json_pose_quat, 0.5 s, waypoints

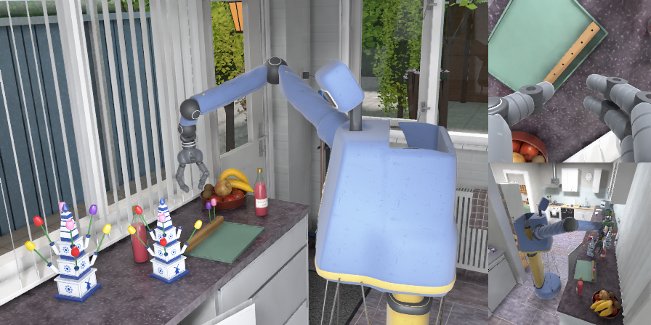R 775 -324 1210, -3 0 -100, 89 47 -2, 39, tips 0 -31 177, 15 30 178, -15 30 178. Base. Camera -47 1626 1950, 27 -92 -29, -96 -27 -5
{"arm": {"position": [0.775, -0.324, 1.210], "rotation": [0.011, -0.517, -0.856, 0.007], "gripper": 0.039, "thumb": [0.000, -0.031, 0.177], "index": [0.015, 0.030, 0.178], "middle": [-0.015, 0.030, 0.178]}, "base": [0.000, 0.000, 0.000]}

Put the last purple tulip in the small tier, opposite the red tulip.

{"arm": {"position": [0.746, -0.428, 1.125], "rotation": [0.000, -0.561, -0.828, 0.001], "index": [0.015, 0.031, 0.178]}}
